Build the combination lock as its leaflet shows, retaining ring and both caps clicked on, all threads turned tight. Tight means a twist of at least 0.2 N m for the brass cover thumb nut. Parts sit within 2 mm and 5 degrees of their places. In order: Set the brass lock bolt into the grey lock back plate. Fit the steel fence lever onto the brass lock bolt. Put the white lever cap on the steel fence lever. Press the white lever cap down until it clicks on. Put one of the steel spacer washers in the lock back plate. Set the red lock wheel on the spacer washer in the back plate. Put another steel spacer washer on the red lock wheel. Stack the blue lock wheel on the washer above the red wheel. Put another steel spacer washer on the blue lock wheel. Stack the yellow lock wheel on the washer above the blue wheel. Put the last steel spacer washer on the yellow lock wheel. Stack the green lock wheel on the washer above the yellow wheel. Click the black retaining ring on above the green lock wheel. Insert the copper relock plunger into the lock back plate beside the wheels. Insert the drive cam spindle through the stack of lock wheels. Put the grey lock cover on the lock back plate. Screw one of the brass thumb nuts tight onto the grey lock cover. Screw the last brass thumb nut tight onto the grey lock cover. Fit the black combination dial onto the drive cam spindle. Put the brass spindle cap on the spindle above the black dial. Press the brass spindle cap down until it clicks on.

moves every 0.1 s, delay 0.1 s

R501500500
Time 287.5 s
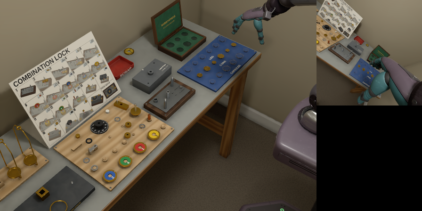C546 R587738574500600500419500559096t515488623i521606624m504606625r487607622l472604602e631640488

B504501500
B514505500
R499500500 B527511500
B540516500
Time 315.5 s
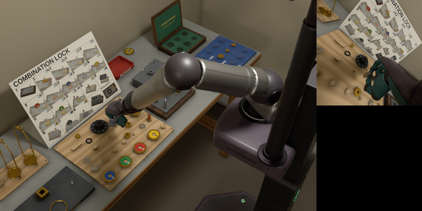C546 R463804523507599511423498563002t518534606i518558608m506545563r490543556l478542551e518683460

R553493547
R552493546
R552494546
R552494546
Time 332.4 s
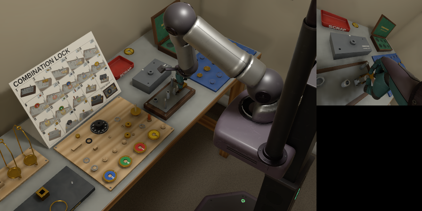C546 R524807580500600500493500600003t517534606i518560608m507544574r490540566l479540559e517678513

Rt500501500i500495500
Rt500502500i500495500
Rt500503500i500495500
Rt500503500
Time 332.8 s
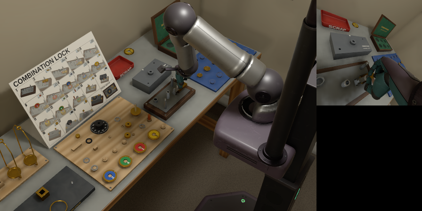C546 R524807580500600500493500600000t517536606i519554608m507544574r490540566l479540560e517678513

Rt500503500
Rt500504500i500499499
R501500500t500504500
R501501500t500501499i500498499
R501503500t501501498i501497498m500500498r500500498l500500498
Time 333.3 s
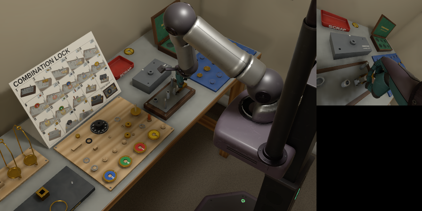C546 R524807580500600500493500600000t517540607i519552608m507544574r490540566l479540560e517678513

R501505500m500500497r500500497
R502507500m500500497r500500497l500500497
R502507500m500500497r500500497
R502507499m500500497r500501498l500500498
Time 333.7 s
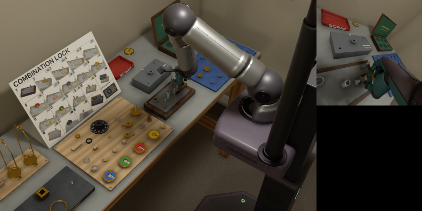C546 R524809580500600501493499600000t518539605i520551607m507544571r490540563l479540557e517679514

R501508499t500505498i500495498
Rt501509497i501493497m500500497r500501498l500501498
R502507499t501509497i501492497m500500497r500500497l501501498
Rm500500497r500500497l501501498
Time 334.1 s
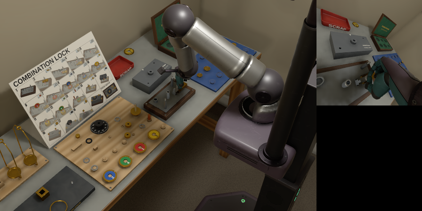C546 R524809580500600501493499600000t517539605i520550606m507544567r490541560l478540555e516680514

Rm500500497r500501497l500501498
Rm500501498l500500498
Rm500501498l500501498
hold
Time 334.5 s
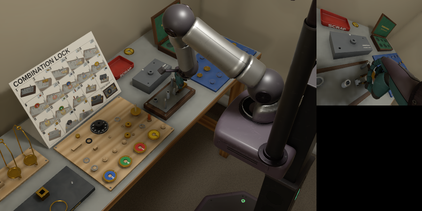C546 R524809581500600501493499600000t518540605i521549606m507544564r490542557l479541552e516680514

R501504498t500503500i499499499m500500502r499500501l500500501
R501499498t500492502i498511502m500498507r500497503l501497503
R501491498t499486501i497521502m500500508r500499506l501498507
R500482498499499500500t499483503i497519502m500500506r500499505l500499506
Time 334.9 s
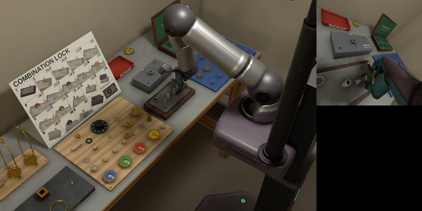C546 R524809580500600500493500600000t517537605i520555606m507543568r490540559l479540554e516680514

R494475496499495500500t499488502i497513500m499500505r500500503l500500504
R488473492499491500500t500494500i499505500r500500502
R478478487499485500500t500498499m500500502r500500502l500500501
R469483482498480501500r500500502
